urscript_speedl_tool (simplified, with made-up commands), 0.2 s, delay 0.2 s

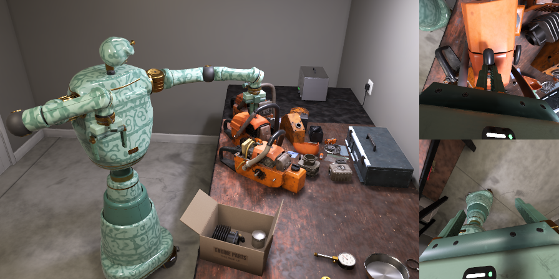R -379 683 1133, 0 100 1, -69 0 -72, 110. L 228 809 1713, 1 100 0, 95 0 30, 8. Camera 1897, 0 49 87, 100 1 0

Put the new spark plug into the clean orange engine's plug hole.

right: speedl(in_tool([-0.001, 0.002, 0.000, 0.00, 0.00, 0.00]), a=5)
right: rq_move(0)
left: speedl(in_tool([-0.002, 0.002, -0.004, 0.03, -0.01, -2.08]), a=5)
left: rq_move(201)
